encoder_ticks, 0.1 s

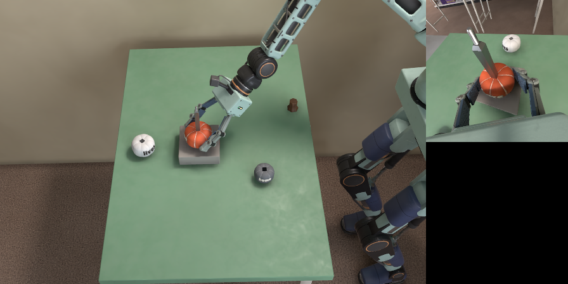R joints 41 56 35 105 -39 -11 -10, 688 -38 869, 68 28 -67, 38 -92 0, 85. Torso joints 370. Camera 687 868 2030, -3 -60 -80, -100 9 -3
2514,2683,2443,3237,1601,1924,1932,85,370

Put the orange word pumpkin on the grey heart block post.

2515,2682,2444,3238,1601,1925,1933,97,370
